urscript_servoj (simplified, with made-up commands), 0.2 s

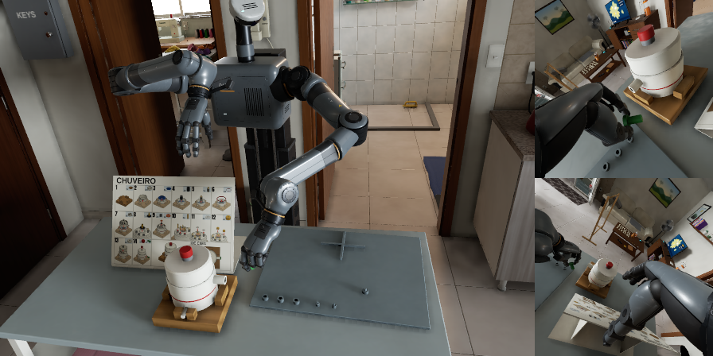R joints 93 48 -59 103 -111 94 -108, 505 24 1231, 0 0 -100, 100 0 0, 96, tips 17 -13 122, 29 106 123, 6 107 125, -18 107 121. L joints 48 59 -59 89 62 -43 32, 679 232 957, -3 -13 -99, -97 24 0, 7, tips 17 -31 123, 25 -64 124, 6 -45 63, -14 -43 56. Torso joints 744. Camera 1485 629 1717, -81 -33 -48, -34 94 -8
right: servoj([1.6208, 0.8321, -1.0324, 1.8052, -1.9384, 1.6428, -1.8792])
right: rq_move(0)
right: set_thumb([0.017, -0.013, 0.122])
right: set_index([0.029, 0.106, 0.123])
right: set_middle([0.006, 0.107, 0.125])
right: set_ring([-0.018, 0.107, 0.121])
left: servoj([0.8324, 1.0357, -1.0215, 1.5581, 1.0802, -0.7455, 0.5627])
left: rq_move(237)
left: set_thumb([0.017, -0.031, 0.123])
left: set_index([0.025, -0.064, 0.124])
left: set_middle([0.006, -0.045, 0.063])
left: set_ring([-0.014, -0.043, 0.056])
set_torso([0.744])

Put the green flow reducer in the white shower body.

left: servoj([0.8395, 0.9875, -1.0108, 1.5390, 0.9273, -0.8164, 0.8016])
left: rq_move(255)
left: set_thumb([0.020, -0.043, 0.119])
left: set_index([0.024, -0.053, 0.121])
left: set_ring([-0.013, -0.043, 0.056])
